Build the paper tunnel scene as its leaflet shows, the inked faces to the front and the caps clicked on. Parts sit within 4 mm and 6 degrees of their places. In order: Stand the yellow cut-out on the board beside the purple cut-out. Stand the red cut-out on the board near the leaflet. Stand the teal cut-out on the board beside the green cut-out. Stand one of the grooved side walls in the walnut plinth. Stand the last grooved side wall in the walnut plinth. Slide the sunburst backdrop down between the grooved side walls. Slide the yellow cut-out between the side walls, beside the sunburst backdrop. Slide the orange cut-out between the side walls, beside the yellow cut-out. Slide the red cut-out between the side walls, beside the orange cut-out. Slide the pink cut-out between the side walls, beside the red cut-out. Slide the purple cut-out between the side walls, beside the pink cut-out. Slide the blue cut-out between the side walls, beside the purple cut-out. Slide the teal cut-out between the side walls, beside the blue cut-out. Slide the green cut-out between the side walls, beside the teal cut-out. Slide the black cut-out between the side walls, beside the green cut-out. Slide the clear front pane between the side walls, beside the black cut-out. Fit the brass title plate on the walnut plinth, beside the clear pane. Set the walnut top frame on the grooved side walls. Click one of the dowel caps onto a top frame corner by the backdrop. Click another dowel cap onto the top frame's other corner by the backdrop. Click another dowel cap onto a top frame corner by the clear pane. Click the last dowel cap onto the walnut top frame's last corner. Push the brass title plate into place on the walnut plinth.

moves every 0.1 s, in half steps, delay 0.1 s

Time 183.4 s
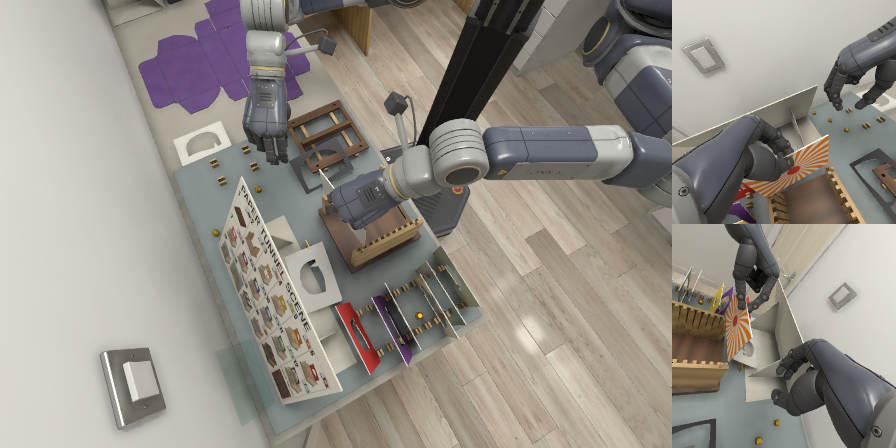C571 R468636339497599485493485401021t515528624i523565626m506565625r490540566l479539560e464631437 L499635311479594528588505548000t516459624i523446625m507449626r490458556l478459551e612591304

L503500504494512501500
L505506503494512499500
L504512501498508498500m496515491
L502508502500504500500
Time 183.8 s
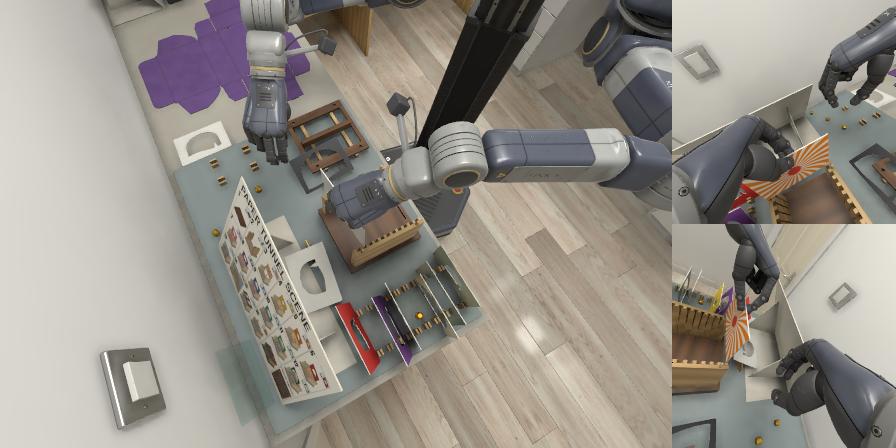C571 R468636339497599485493485401021t515528624i523565626m506565625r490540566l479539560e464631437 L499636311481595526591506541000t517459624i523446625m509449625r490458556l478459551e611592304

L502502502
Lm499512493
hold
hold
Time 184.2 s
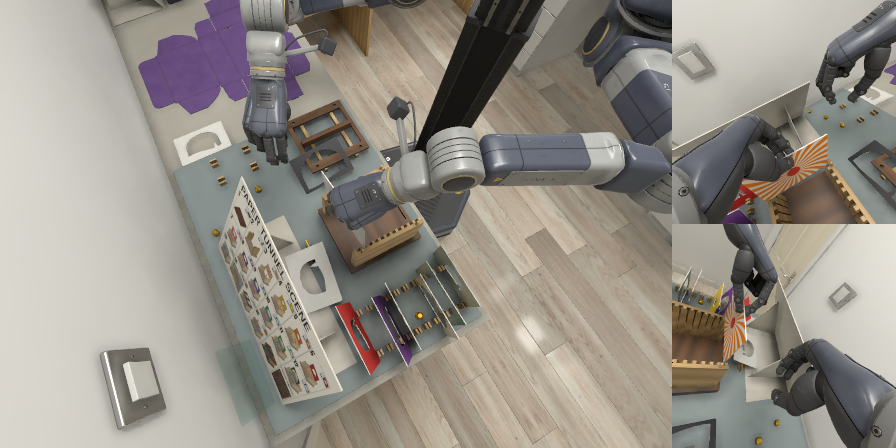C571 R468636339497599485493485401021t515528624i523565626m506565625r490540566l479539560e464631437 L499637311482595526592506540000t516459624i523446625m506449625r490458556l478459551e611594304

L504498501499504504500
L504498501499508506500
L504498501501510506500
L504498501501510506500
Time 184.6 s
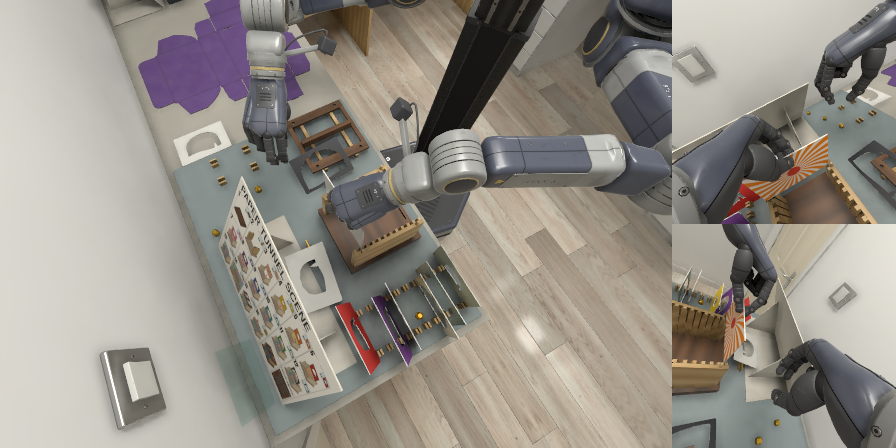C571 R468636339497599485493485401021t515528624i523565626m506565625r490540566l479539560e464631437 L499637311481594526593509537000t516459624i523446625m507449626r490458556l478459551e612595303

hold
hold
L502498502500500502500
hold
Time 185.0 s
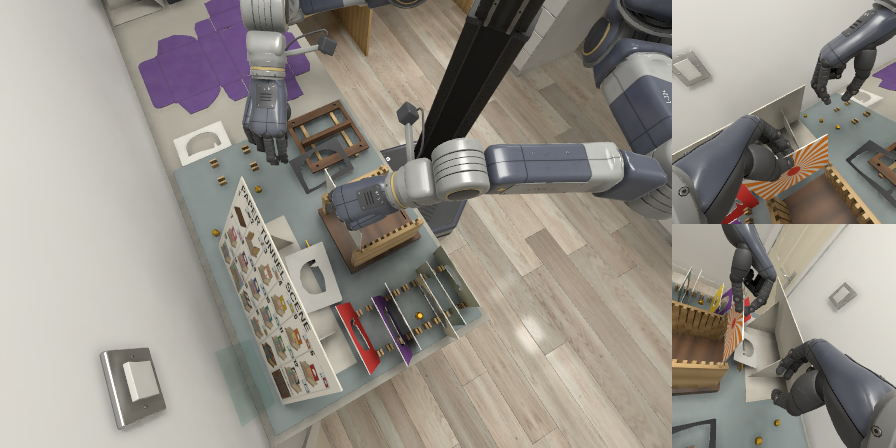C571 R468636339497599485493485401021t515528624i523565626m506565625r490540566l479539560e464631437 L499637311480594528594511533000t516459624i523446625m507449626r490458556l478459551e613598303

hold
L502508502498498500500
L502520502e498498500
L503520504500498500500e500502500
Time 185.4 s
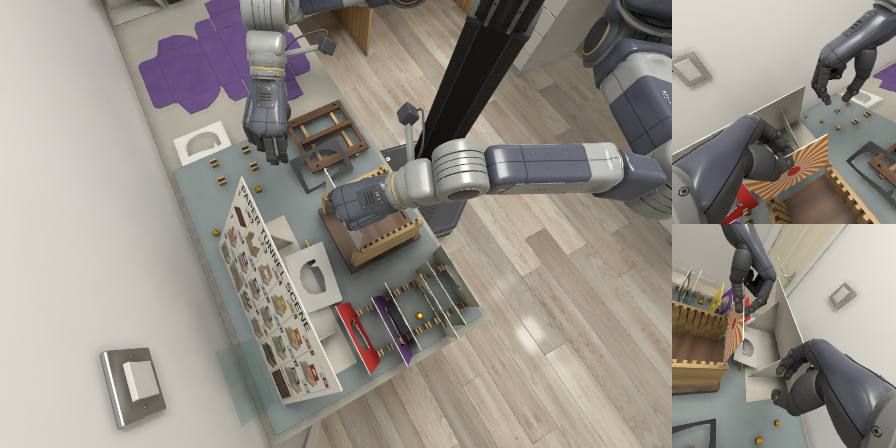C571 R468636339497599485493485401021t515528624i523565626m506565625r490540566l479539560e464631437 L499638311479594527594511533000t516459624i523446625m507449626r490458556l478459551e613598303

L503514504502498502500
L506516497507500503500t501475489m498513493
L509518492509500505500
L509524492509500505500
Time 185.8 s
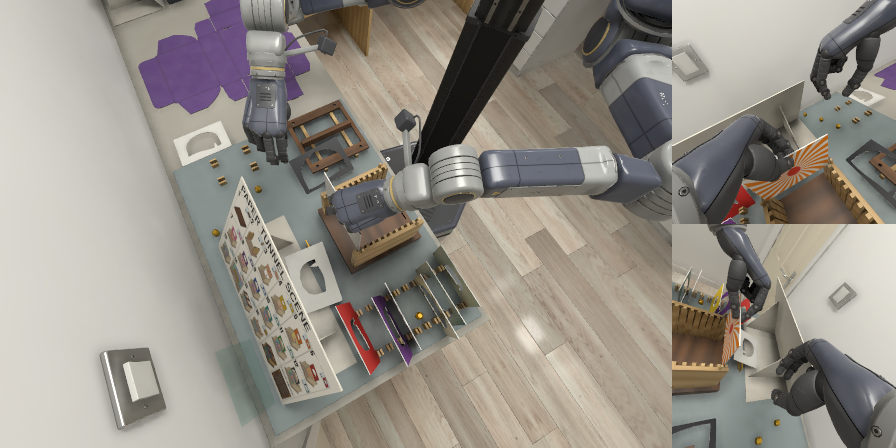C571 R468636339497599485493485401021t515528624i523565626m506565625r490540566l479539560e464631437 L499642312478593529593512534000t516459624i523446625m508449626r490458556l478459551e614600302

L506524497m496515491
L502516500
R502498502
Lm499512493
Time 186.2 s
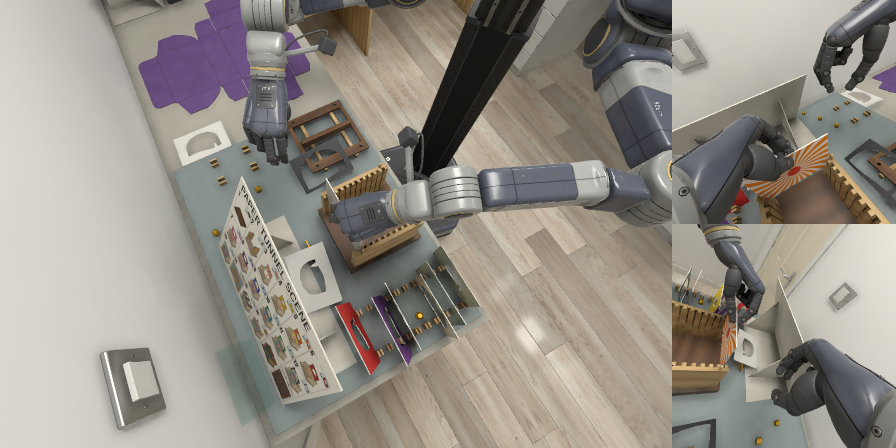C571 R468636339497599485493485401021t515528624i523565626m506565625r490540566l479539560e464631437 L499647310476591533593512535000t516459624i523446625m506449626r490458556l478459551e615605302

hold
hold
Lm497514491
L504510501
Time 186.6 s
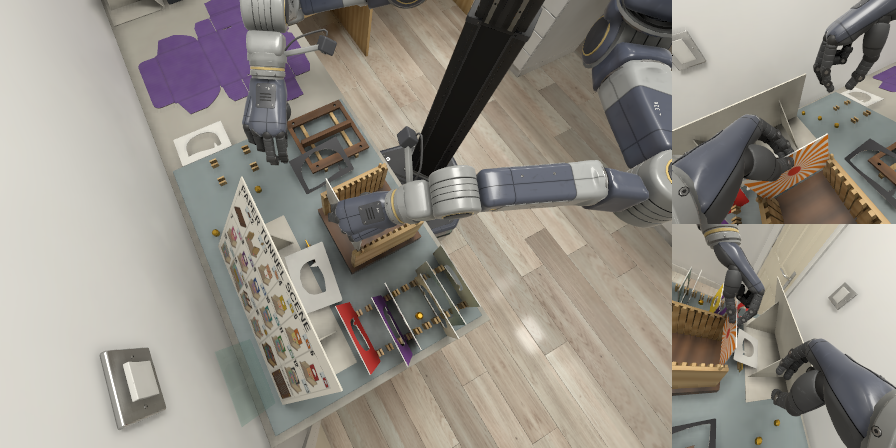C571 R468636339497599485493485401021t515528624i523565626m506565625r490540566l479539560e464631437 L499647311476591533593512535000t516459624i523446625m508449626r490458556l478459551e615605302

L502530502
L502548502m499512494e496522501
L502556502e494522501
L502556502m501510495
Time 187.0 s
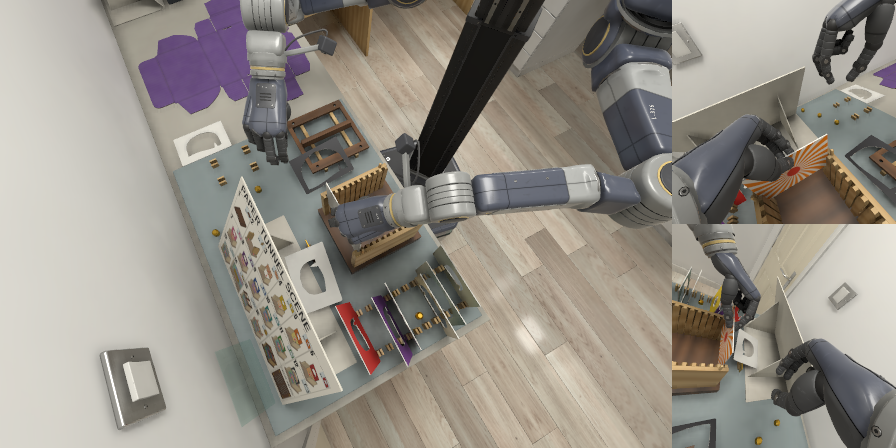C571 R468636339497599485493485401021t515528624i523565626m506565625r490540566l479539560e464631437 L499653311476591533593512535000t515459624i523446625m505449625r490458556l478459551e615608302

L502552502498500500500i498511495m502508496
L502544502t501476489m501510494
L504536501m499513493
L502522502
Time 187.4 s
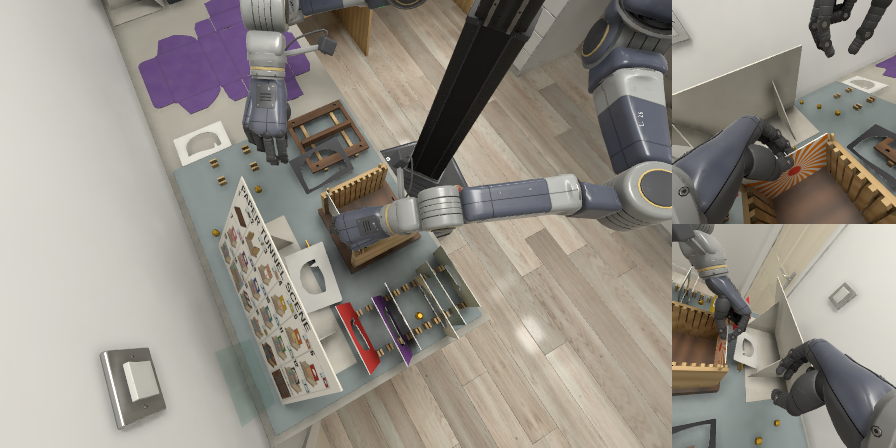C571 R468636339497599485493485401021t515528624i523565626m506565625r490540566l479539560e464632437 L499665311476592532593512534000t516458624i523446625m506448626r490458556l478459551e614614302

L502508500
hold
hold
L502500502t500482493i499509497m499509495
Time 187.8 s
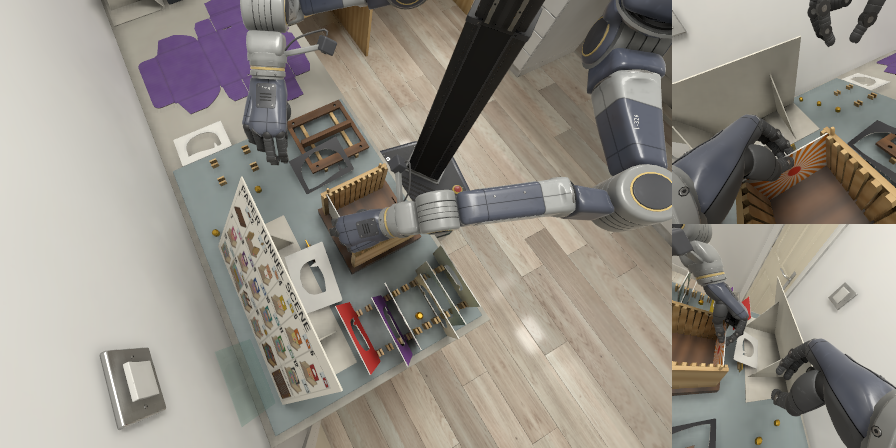C571 R468636339497599485493485401021t515528624i523565626m506565625r490540566l479539560e464632437 L499668311476592532593512535000t516458624i523446625m506449626r490458556l478459551e614616303

Lt500494498i500503499m500503498
Lt500501500i500499500m500499500
Lt500502500i499498500m500498500
Lt500503500i500497500m500497500
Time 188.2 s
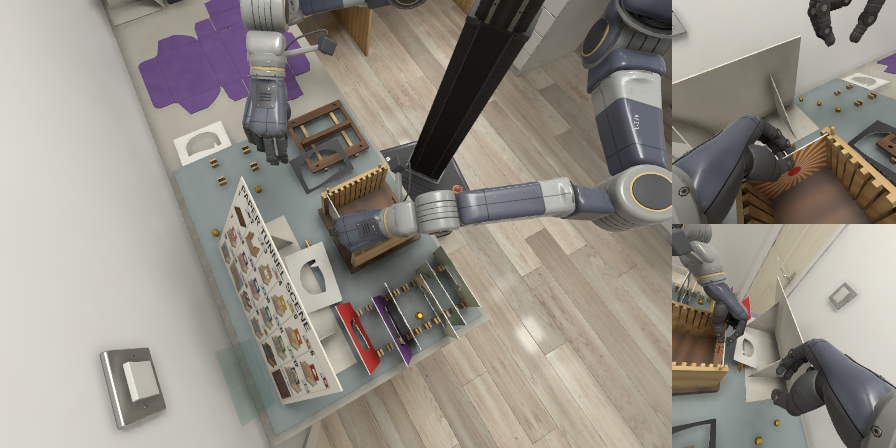C571 R468636339497599485493485401021t515528624i523565626m506565625r490540566l479539560e464632437 L499668311476592532593512535000t516460625i523444625m506447626r490458556l478459551e614616303

Lt500504500i500496500m500496500
Lt499506500i500495500m500493500r500500503l500501502
Lt499504500i500498500r500501504l501502506
Lr500502507
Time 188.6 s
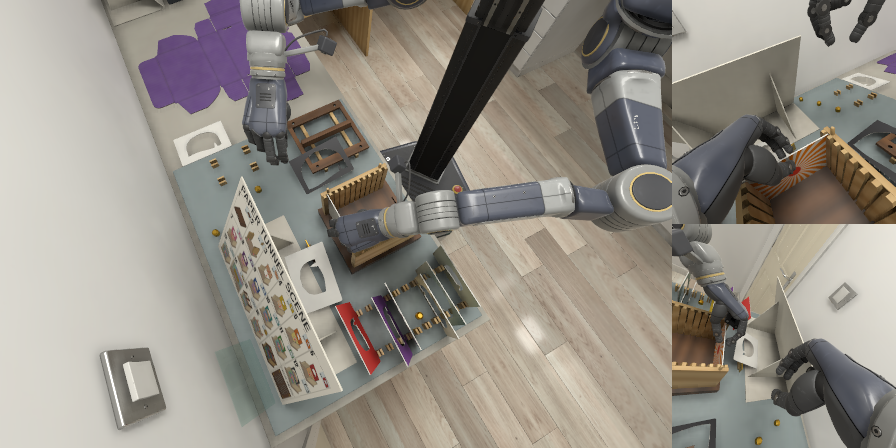C571 R468636339497599485493485401021t515528624i523565626m506565625r490540566l479539560e464632437 L499668311476592532593512535010t516466625i523440625m506441626r490458558l478459553e614616303

Ll500501502
Lr500499503l500500502
Lm500500499r500500502
Lr500500502
Ll500500502
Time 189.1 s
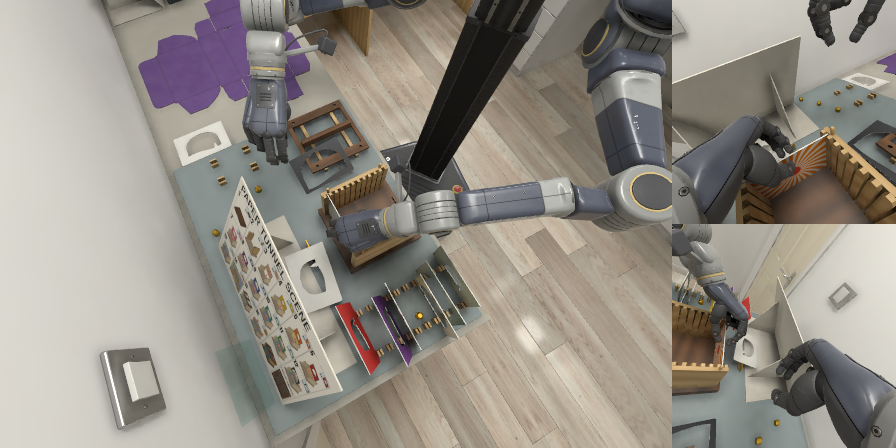C571 R468636339497599485493485401021t515528624i523565626m506565625r490540566l479539560e464632437 L499668311476592532593512535012t515466625i523440625m506439625r490459565l479461558e614616303

hold
L504494501t500499500
L506472497t500494498i500502499m500502499l501500500
L509450492t500499500i500501500m500502500e508472497
L517440481497500496500t500494498i500503499m500502499
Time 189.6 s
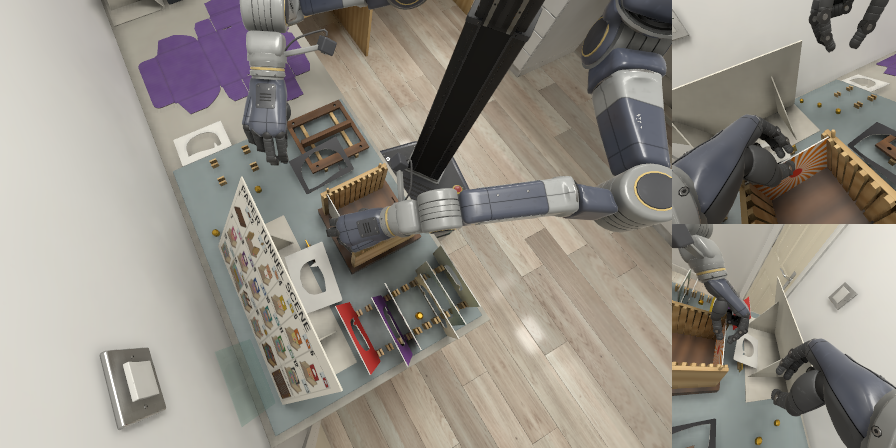C571 R468636339497599485493485401021t515528624i523565626m506565625r490540566l479539560e464632437 L500664310476592532593512535008t515463624i523441625m506440624r490459566l479461560e615615302

L526442465494498491500t501488496i499505498m500504498r500500497l500500497
L540450438491496485500t500502501i500500501m500500501r500501501l500501500
L550456416486496480500i501498501l500500501e508458499
L558472406486496476500t499508502r500500502e502458500
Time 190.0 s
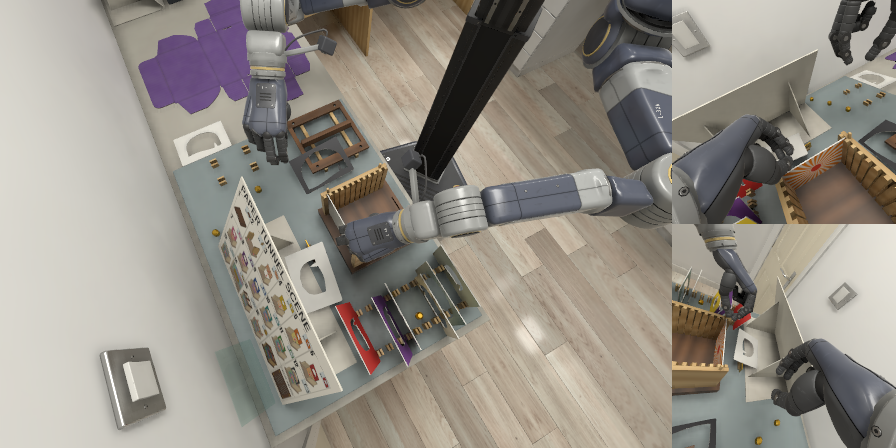C571 R468636339497599485493485401021t515528624i523565626m506565625r490540566l479539560e464631437 L506653299483595527593506536002t516460623i523443625m506442625r490460565l479461559e617607302

L560490402485494474500e500470502
R502498502 L560512402483494475500e492482501
L558530406483494475500
L554544413486496476500
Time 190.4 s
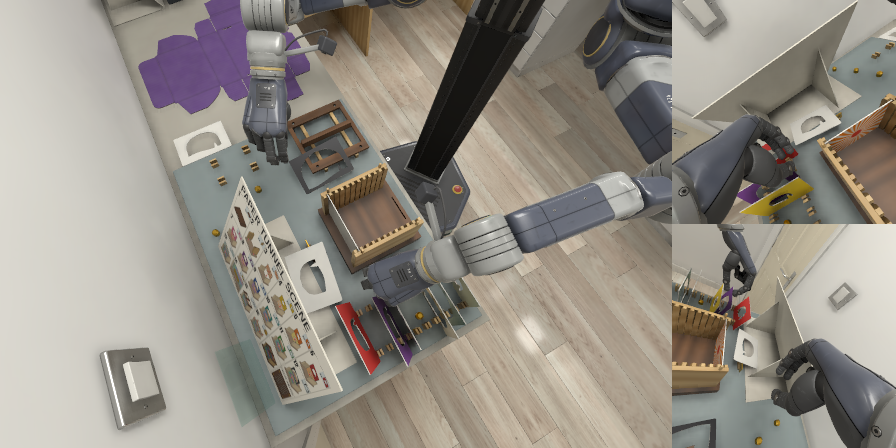C571 R468636339497599485493485401021t515528624i523565626m506565625r490540566l479539560e464631437 L519653277501599515592493540008t515465624i524442625m506441625r490460566l479461560e618600302

L547552425488496480500
L537544445489496486500
L526532463492498489500
L513516481
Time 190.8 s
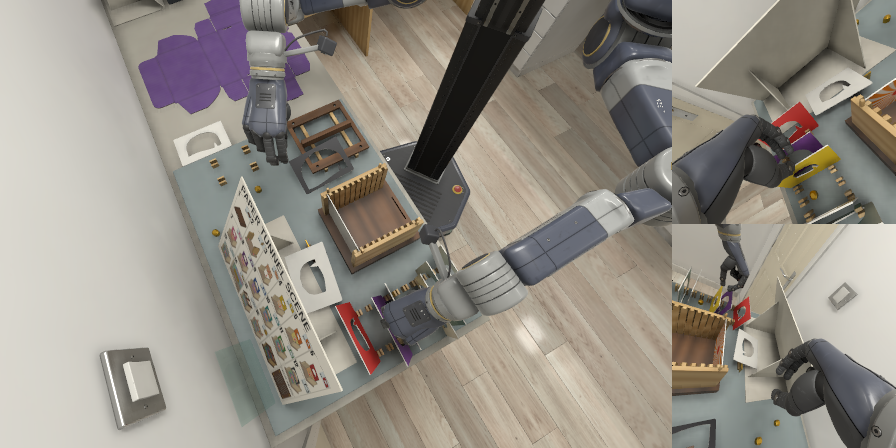C571 R468636339497599485493485401021t515528624i523565626m506565625r490540566l479539560e464631437 L528663262514599507589484543008t515465624i524442625m506441625r490460566l479461560e616603302

hold
L502498502498500500500
hold
hold
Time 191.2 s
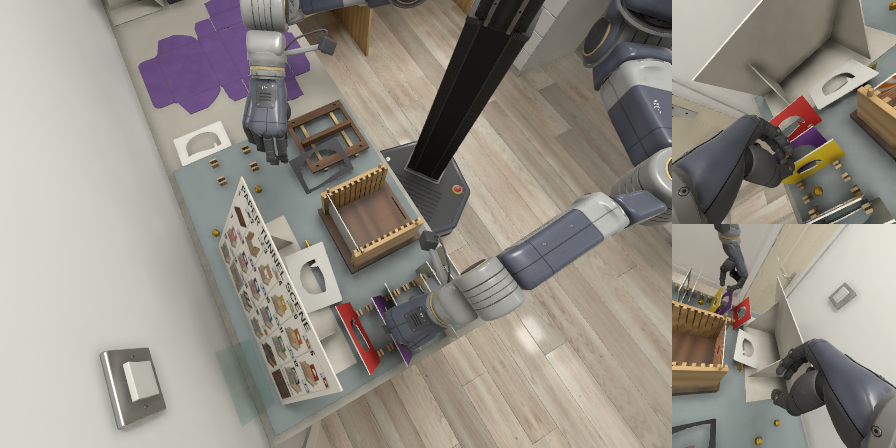C571 R468636339497599485493485401021t515528624i523565626m506565625r490540566l479539560e464631437 L529664261516599506589483543008t515465624i524442625m506441625r490460566l479461560e615603302

hold
hold
L500498502
L501498504
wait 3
L504514499502500500500
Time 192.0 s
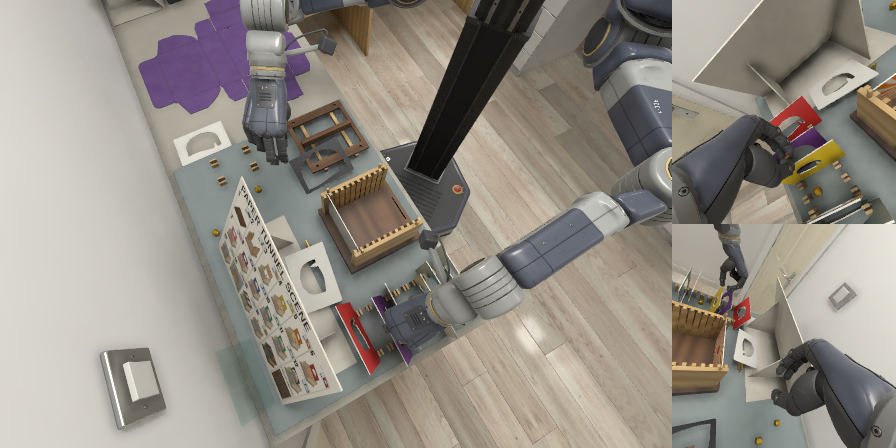C571 R468636339497599485493485401021t515528624i523565626m506565625r490540566l479539560e464631437 L529664261516599506589484543008t515465624i524442625m506441625r490460566l479461560e615603302

L506530499504500499500e490514502
L506534501
L506526501
L509524503
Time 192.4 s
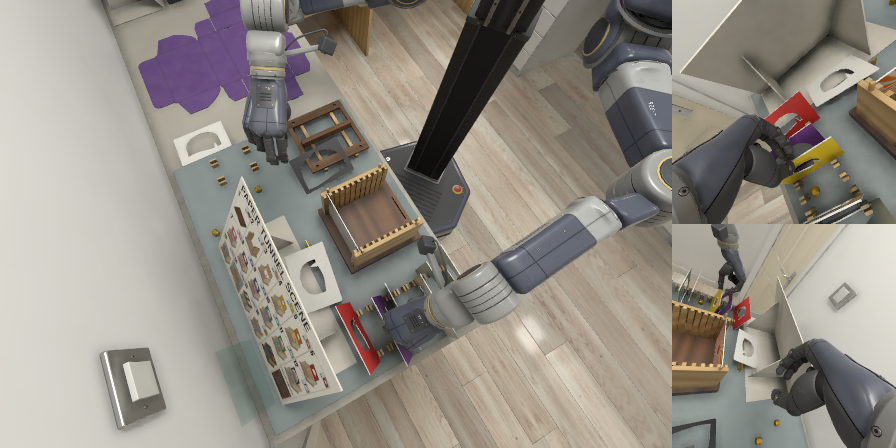C571 R468636339497599485493485401021t515528624i523565626m506565625r490540566l479539560e464631437 L530669260516598508588482543008t515465624i524442625m506441625r490460566l479461560e614605302

L507522505
L505512503
hold
L502500502
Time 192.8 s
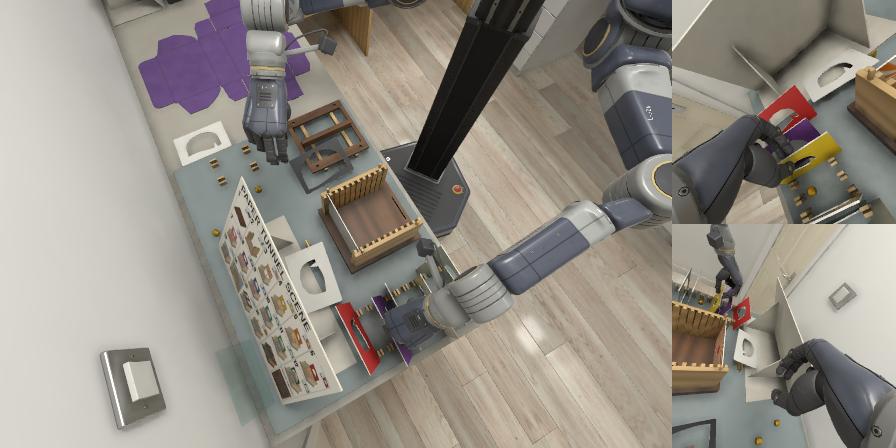C571 R468636339497599485493485401021t515528624i523565626m506565625r490540566l479539560e464631437 L531674261516598508588482543008t515465624i524442625m506441625r490460566l479461560e615608302

hold
Lt500496500i500503500m500504500
Li500504500m500505500
Lt500496500i500504500m500505500
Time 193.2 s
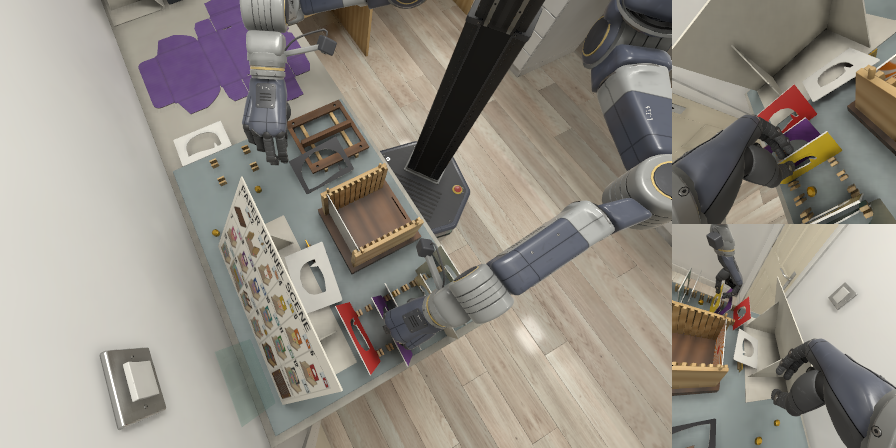C571 R468636339497599485493485401021t515528624i523565626m506565625r490540566l479539560e464631437 L531674261516598508588482543007t515464624i524442625m506442626r490460566l479461560e615608302

Lt500496500i500505500m500505500
Lt500496500i500504500
Lt501492497i499503498m500504497r500500499l500500499
Lt502482493i498506497m499508495r500500497l500500497
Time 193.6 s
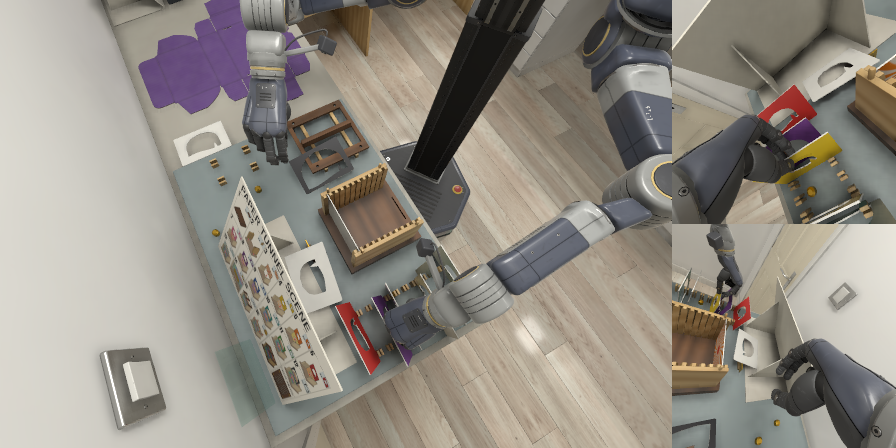C571 R468636339497599485493485401021t515528624i523565626m506565625r490540566l479539560e464631437 L530674261516598508588482543000t515461625i524447626m506447626r490460566l479461560e615608302

Lt503475488i497510495m499511493
Lt503477489r500500497l501499497
L502494502t503477489i497512495m499512493r500500497
L502478502r500500497l501499498
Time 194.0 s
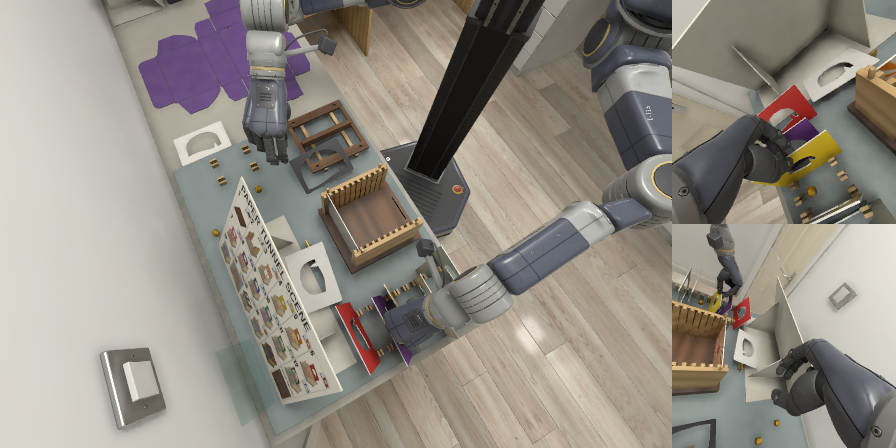C571 R468636339497599485493485401021t515528624i523565626m506565625r490540566l479539560e464631437 L530674261516598508588482543000t515459624i524447625m506447625r490460563l479460556e615608302

L502458502m500512494r500500497l500500498
L501436504e496466501
L498418511r500499497l500500498e498458502
L490404526498500502500e503452504
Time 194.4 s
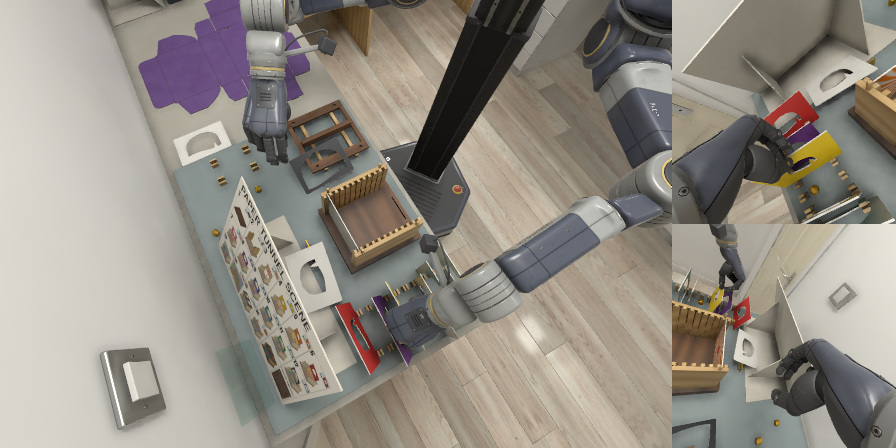C571 R468636339497599485493485401021t515528624i523565626m506565625r490540566l479539560e464631437 L530666261516598508588483543000t515459624i524447625m506448625r490460560l479460554e616604302

L481396542499500504500e503444508
L475392553497500507500t502477490r499499498l500499498e497442509
L470394560497498507500e496444513
L467400567497498507500e491446516
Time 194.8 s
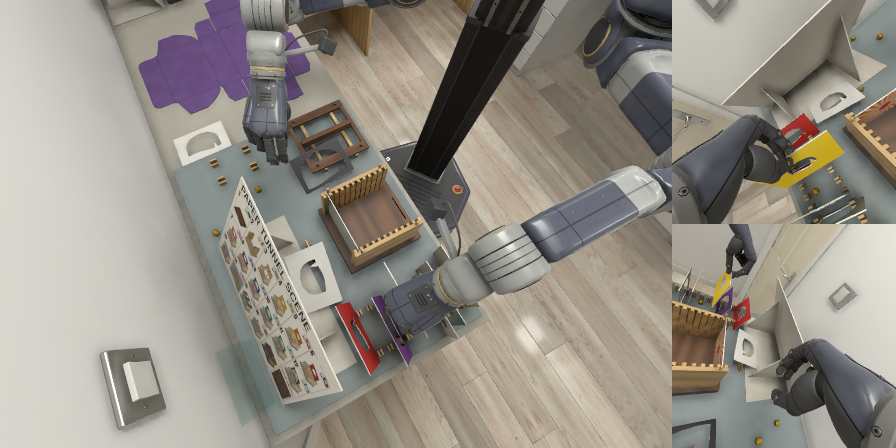C571 R468636339497599485493485401021t515528624i523565626m506565625r490540566l479539560e464631437 L527647267513599506589485543000t515459624i524447625m506448625r490459558l479460552e617592303

L462406574497500509500r500498499e489448518
L458420585495500509500
L454438594495498509500e478478512
L451472600496498511500e470512501
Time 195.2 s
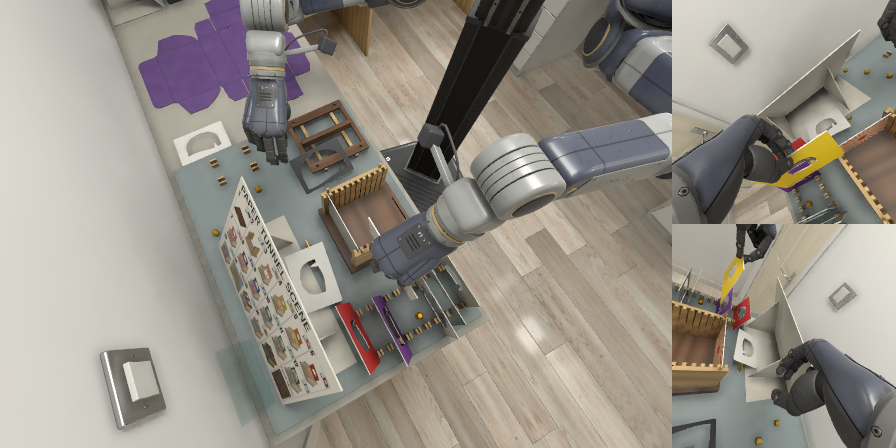C571 R468636339497599485493485401021t515528624i523565626m506565625r490540566l479539560e464631437 L517624284507600503589493545000t515459624i524447625m506448625r490457556l478459551e615580307

L449504602494500513500e467520500
L452536594494500511500
L459554580495500509500
L475556553499500506500
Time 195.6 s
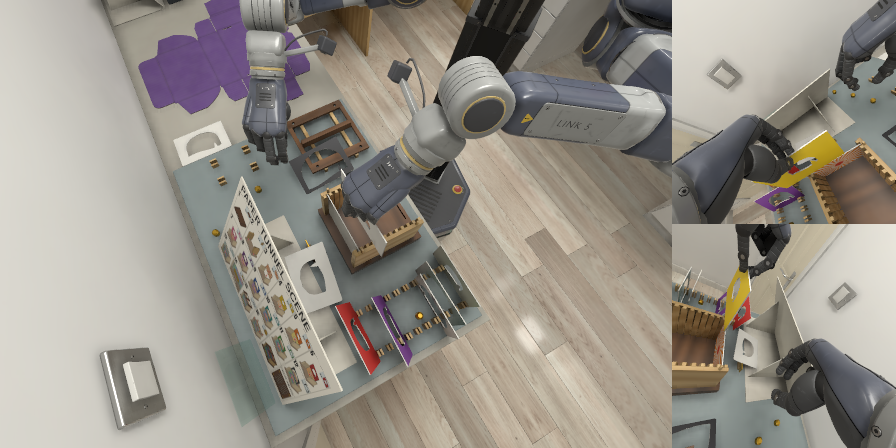C571 R468636339497599485493485401021t515528624i523565626m506565625r490540566l479539560e464631437 L506624306498600498589502546000t515459624i524447625m506448625r490457556l478459551e608581308

L491548528
L500528510500500502500
hold
hold
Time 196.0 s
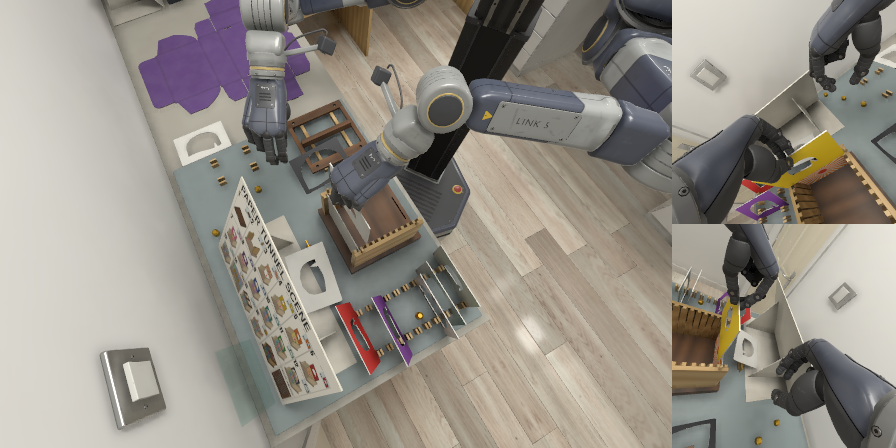C571 R468636339497599485493485401021t515528624i523565626m506565625r490540566l479539560e464631437 L502634313495600498589505546000t515459624i524447625m506448625r490457556l478459551e605585307

hold
L505512503498502502500e500498500
L505526503496504503500
L506528501
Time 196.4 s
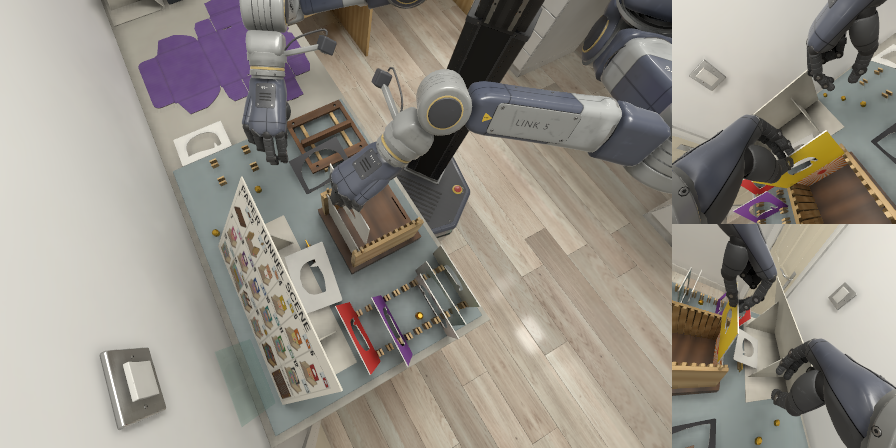C571 R468636339497599485493485401021t515528624i523565626m506565625r490540566l479539560e464631437 L502636314494600497589506545000t515459624i524447625m506448625r490457556l478459551e605585307

L504526501
L502524502
L502524502
L504528501
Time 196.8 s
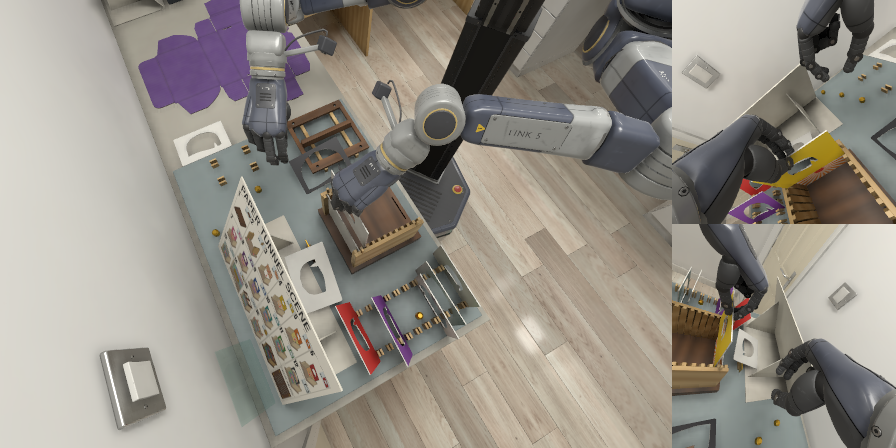C571 R468636339497599485493485401021t515528624i523565626m506565625r490540566l479539560e464631437 L502642314494600497590507544000t515459624i524447625m506448625r490457556l478459551e605588306

L504532501
L504544499500500502500e497520496
L504556499e495522497
L502560502
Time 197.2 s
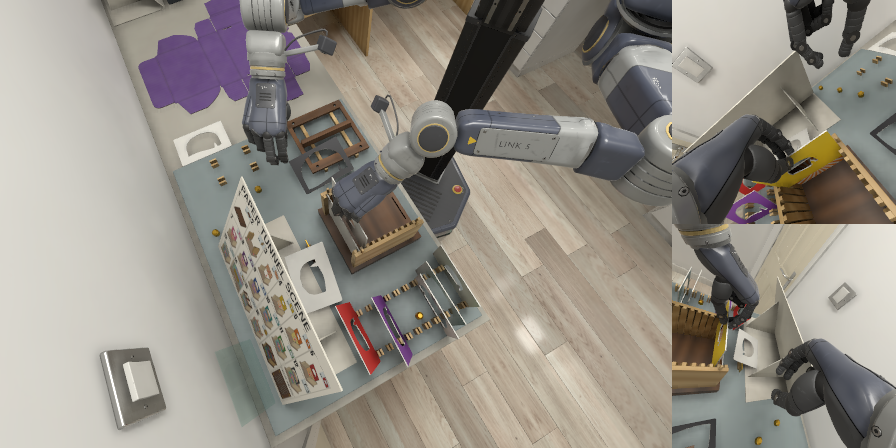C571 R468636339497599485493485401021t515528624i523565626m506565625r490540566l479539560e464631437 L502651313494600497590507544000t515459624i524447625m506448625r490457556l478459551e605591306

L502556502
L504546501
L504532501
L502516502
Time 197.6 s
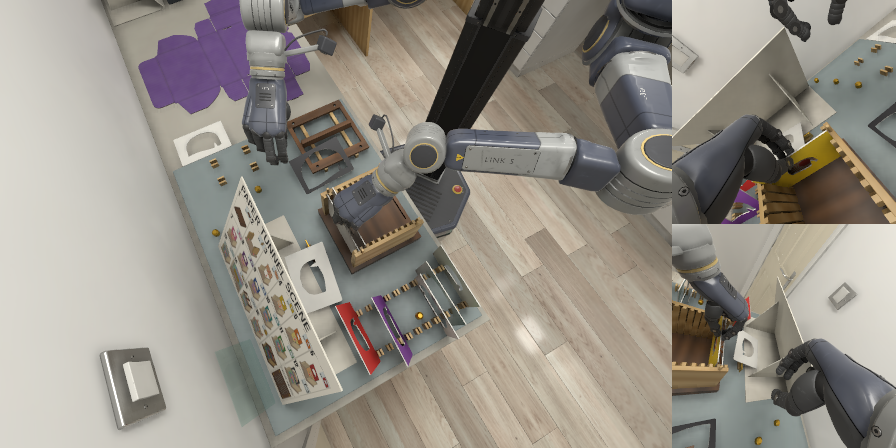C571 R468636339497599485493485401021t515528624i523565626m506565625r490540566l479539560e464631437 L502662313494600497590507544000t515459624i524447625m506448625r490457556l478459551e604598305

hold
L502498500
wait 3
L504498501
hold
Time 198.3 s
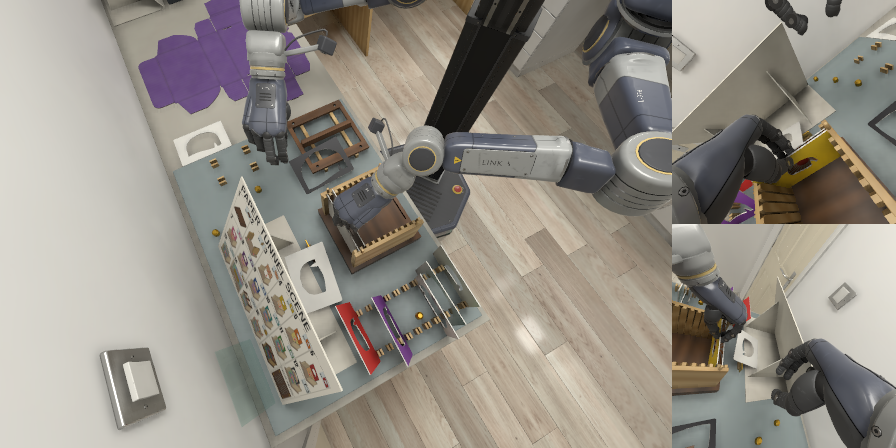C571 R468636339497599485493485401021t515528624i523565626m506565625r490540566l479539560e464631437 L502663313494600497590507544000t515459624i524447625m506448625r490457556l478459551e604599305

L504498499
hold
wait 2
Lt501488496i498506498m499506497
L502494502t499500500i500501500m500501500
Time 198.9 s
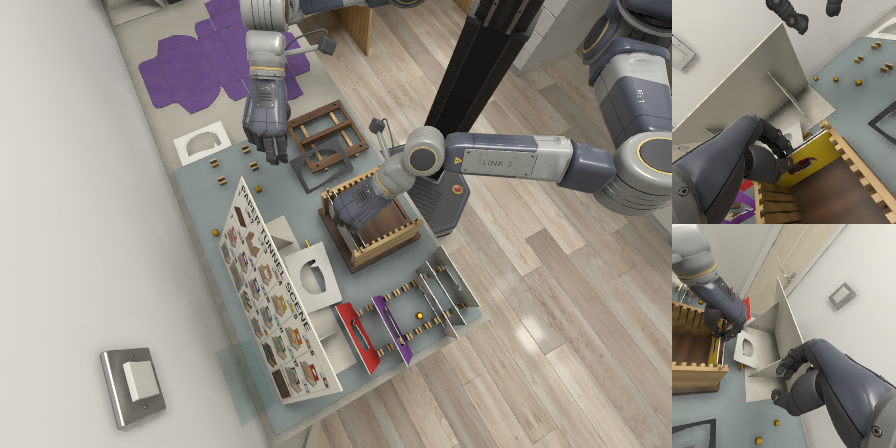C571 R468636339497599485493485401021t515528624i523565626m506565625r490540566l479539560e464631437 L502663313494600497590507544000t515459624i524447625m506448625r490457556l478459551e604599305

L504474501t500501500i500499500m500499500
L506456501t500502500i500497500m500497500e508474501
L519454495t500503499i500496499m500496499e518470499
L538462485502500498500t500507500i500493500m500492500r500501502l500501501e532474496
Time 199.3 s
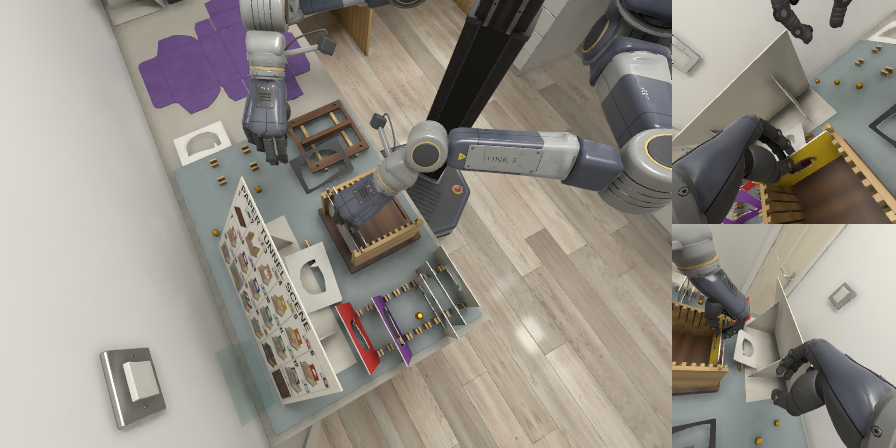C571 R468636339497599485493485401021t515528624i523565626m506565625r490540566l479539560e464631437 L503659313493600497590507544001t515462624i524445625m506446626r490457556l478459551e605596305

L566486470503500493500t500506500i500493500m500493500r500504504l500502505
L588508456503500493500i500496500r500501505
L601518450505500493500i499499500r500501503e590502490
L603518451505500493500t500501500r500499504l501500502
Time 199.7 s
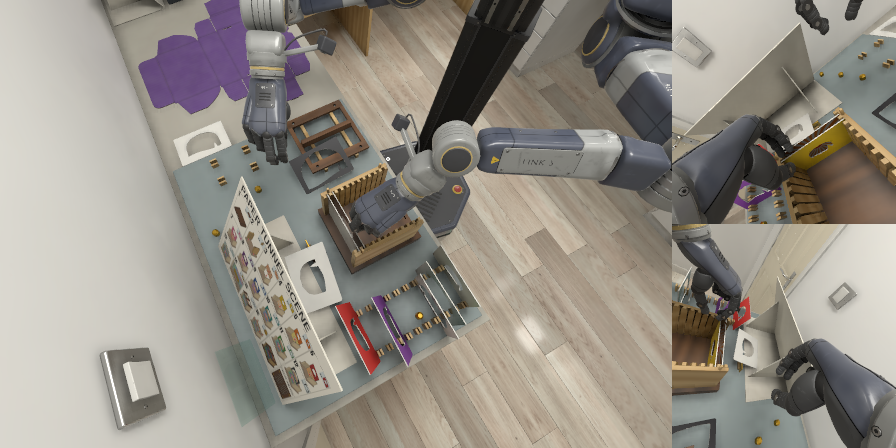C571 R468636339497599485493485401021t515528624i523565626m506565625r490540566l479539560e464631437 L515655307497600498590504544015t515468624i524438625m506438625r490459560l478461555e618593303

L601516452505500491500
L601518452505500491500r500499503l500500502e589508507
L601518452505500493500r500500502l500500502e581508512
L601518450505500493500e578508517
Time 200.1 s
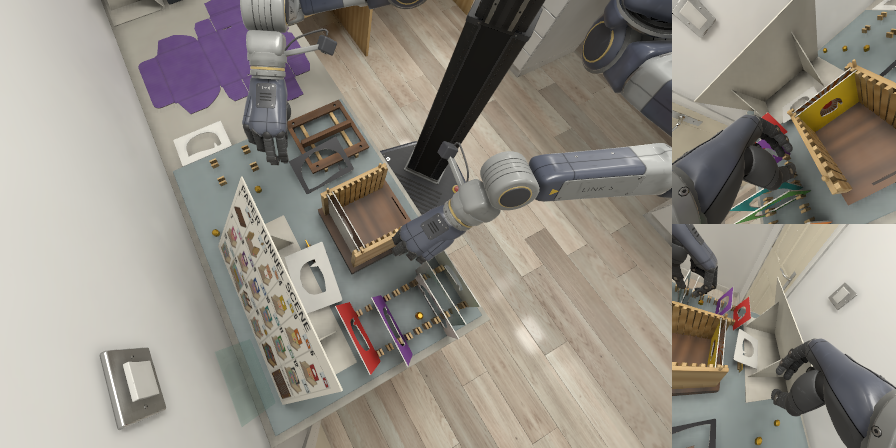C571 R468636339497599485493485401021t515528624i523565626m506565625r490540566l479539560e464631437 L537659296503600501590497544016t515469624i523438625m506437625r490459563l479461557e638594303

L595518453503500491500r500501501l501500502e570514518
L586516458503498491500r500501501e558514518
L566510470r500501501e546512516
L545506478501500496500e528506511
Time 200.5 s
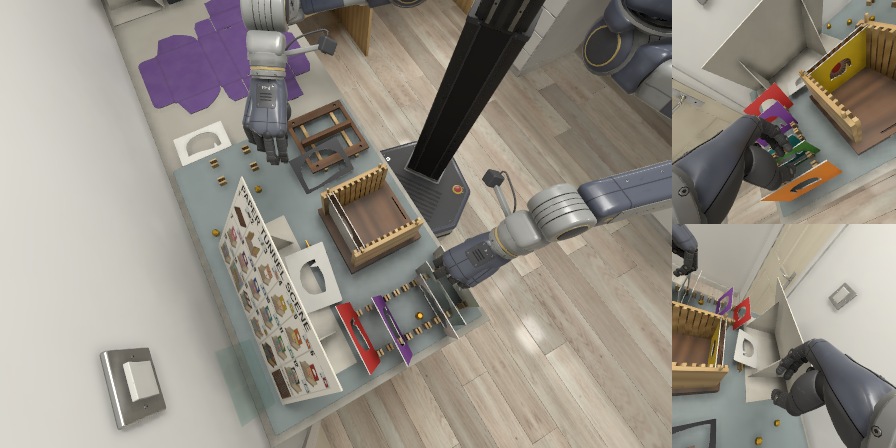C571 R468636339497599485493485401021t515528624i523565626m506565625r490540566l479539560e464631437 L558663285508600504589491544016t515469624i523438625m506437625r490459565l479461559e654597307

L523502490
hold
hold
hold
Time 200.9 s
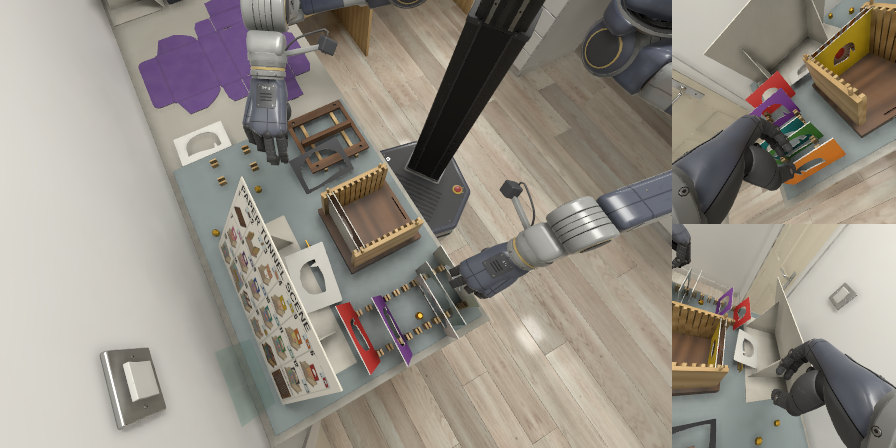C571 R468636339497599485493485401021t515528624i523565626m506565625r490540566l479539560e464631437 L564664282510599505589489544016t515469624i523438625m506437625r490460566l479461560e658597308

hold
hold
L500500502
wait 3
L500514502502500498500
L500530502503498495500
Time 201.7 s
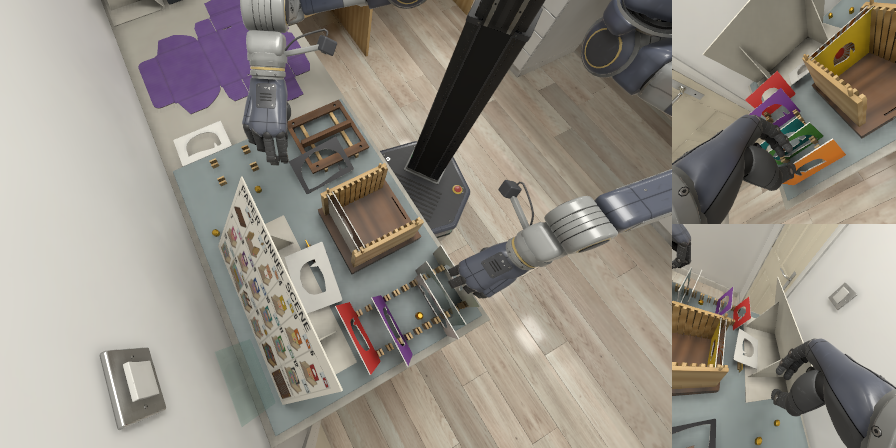C571 R468636339497599485493485401021t515528624i523565626m506565625r490540566l479539560e464631437 L563664282510599504589489544016t515469624i523438625m506437625r490460566l479461560e658597308

L502532502
L502528502
L505524503
L505522503
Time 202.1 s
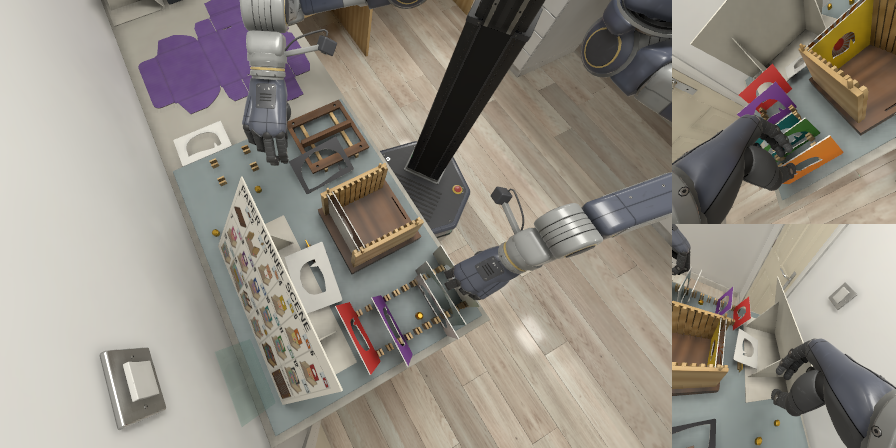C571 R468636339497599485493485401021t515528624i523565626m506565625r490540566l479539560e464631437 L563671282512599506588487545016t515469624i523438625m506437625r490460566l479461560e656601307

L503512504
hold
hold
hold
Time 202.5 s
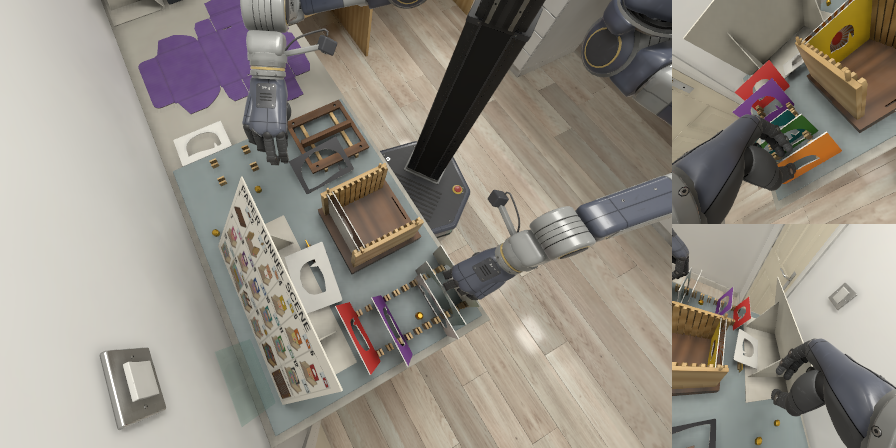C571 R468636339497599485493485401021t515528624i523565626m506565625r490540566l479539560e464631437 L564674283512599506588487545016t515469624i523438625m506437625r490460566l479461560e656602307

Lt500496500i500504500m500505500
hold
Lt500496500i500504500m500506499
Lt500496500i500504500m500506499
Lt500496500i500504500m500505500
